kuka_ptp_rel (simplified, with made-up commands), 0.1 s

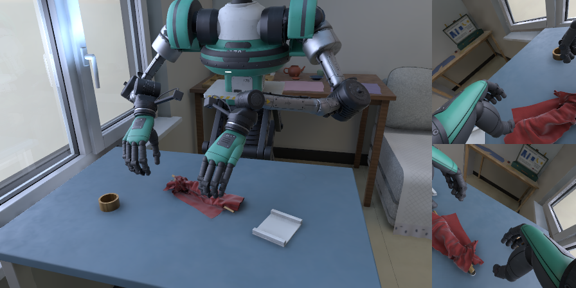R joints 19 39 -28 119 24 -74 44, 479 -155 85, 0 16 -99, 100 0 0, 50, tips 15 14 124, 21 78 125, 5 79 125, -12 79 122, -27 80 109. L joints 44 31 -52 102 30 -67 41, 532 45 84, -1 -13 -99, -97 25 -3, 53, tips 15 -15 124, 21 -83 126, 4 -84 125, -12 -81 121, -28 -85 109. Torso joints 263. Base. Camera 1180 264 478, -88 -29 -39, -30 95 -3

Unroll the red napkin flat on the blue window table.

R: PTP_REL {A1 0.00, A2 -0.09, A3 -0.08, A4 -0.10, A5 -0.11, A6 0.07, A7 0.00}
R: GRIP(46.0)
R: SET_middle({middle_x -0.5, middle_y -1.0, middle_z 0.0})
R: SET_ring({ring_x 0.0, ring_y -1.7, ring_z 0.0})
R: SET_little({little_x -0.1, little_y -1.3, little_z -0.1})
L: PTP_REL {A1 0.05, A2 -0.24, A3 -0.16, A4 -0.11, A5 -0.47, A6 -0.29, A7 0.31}
L: GRIP(53.3)
L: SET_thumb({thumb_x 0.0, thumb_y -2.7, thumb_z 0.0})
L: SET_index({index_x 0.0, index_y 1.0, index_z 0.0})
L: SET_middle({middle_x 0.5, middle_y 1.1, middle_z 0.1})
L: SET_ring({ring_x 0.0, ring_y 1.8, ring_z 0.0})
L: SET_little({little_x 0.0, little_y 1.2, little_z 0.0})
